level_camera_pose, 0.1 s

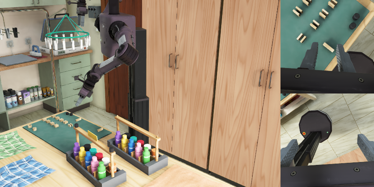R -437 262 2199, -9 99 -10, -39 6 92, 110. L -392 692 1725, -52 85 7, 14 0 99, 33. Base. Camera 827, 0 34 94, 100 0 0
R391565800491599490461506592110 L402673681448585507514500599033 B500500500

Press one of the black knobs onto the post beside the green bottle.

L396675688447583516529500596033
